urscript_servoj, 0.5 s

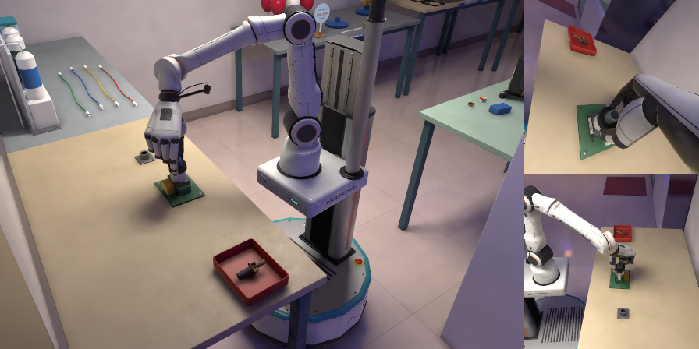R joints 30 0 112 20 75 -113, 514 -102 106, -1 1 -100, 70 71 0, 31, tips 21 30 176, 22 103 178, 9 62 99, -14 57 88, -30 56 80. Torso joints 404. Base. Camera 1058 938 866, -54 -62 -57, -76 65 1
servoj([0.5187, 0.0028, 1.9615, 0.3420, 1.3169, -1.9799])
rq_move(197)
set_thumb([0.021, 0.030, 0.176])
set_index([0.022, 0.103, 0.178])
set_middle([0.009, 0.062, 0.099])
set_ring([-0.014, 0.057, 0.088])
set_little([-0.030, 0.056, 0.080])
set_torso([0.404])
set_base([0.000, 0.000, 0.0000])

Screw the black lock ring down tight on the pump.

servoj([0.4365, -0.2039, 2.1675, 0.3584, 0.8443, -1.2191])
rq_move(225)
set_thumb([0.024, 0.060, 0.168])
set_index([0.026, 0.070, 0.169])
set_middle([0.009, 0.062, 0.091])
set_ring([-0.014, 0.059, 0.081])
set_little([-0.030, 0.059, 0.074])
set_base([0.000, 0.000, -0.0002])
